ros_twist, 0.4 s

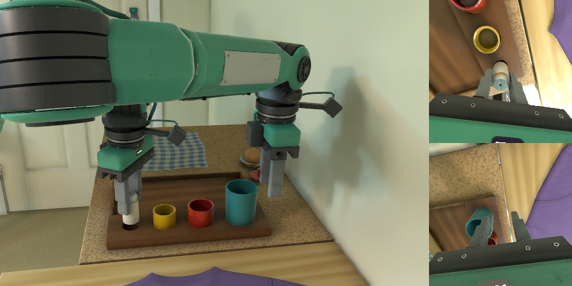R 670 -264 125, 0 0 -100, 0 -100 0, 39. L 424 -208 71, -1 1 -100, -50 -87 0, 29. Base. Camera 456 -858 462, 17 90 -39, 98 -17 3

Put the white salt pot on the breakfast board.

right_twist: {linear: {x: 0.000, y: 0.000, z: 0.000}, angular: {x: 0.00, y: 0.00, z: 0.00}}
right_gripper: {position: 0.039}
left_twist: {linear: {x: 0.001, y: 0.002, z: -0.007}, angular: {x: 0.00, y: 0.00, z: 0.00}}
left_gripper: {position: 0.020}
cmd_vel: {linear: {x: 0.000, y: 0.000}, angular: {z: 0.000}}
